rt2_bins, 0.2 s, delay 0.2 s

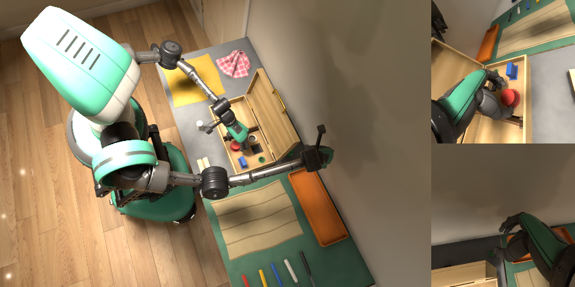R 708 -312 225, 8 57 -82, 87 -44 -22, 38, tips 15 20 124, 24 73 125, 7 74 125, -10 40 66, -22 39 60. L 464 -137 69, 0 -1 -100, -51 86 -1, 55, tips 15 -12 125, 23 -81 125, 6 -81 126, -10 -40 66, -22 -39 59. Base. Camera 210 -546 1230, 13 35 -93, 94 -34 0

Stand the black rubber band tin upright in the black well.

0 128 128 128 128 128 128 153 128 128 128 128 128 128 128 128 128 128 128 128 128 128 128 124 136 135 126 130 156 179 128 123 128 128 134 128 128 132 128 128 128 128 128 128 128 128 128 128
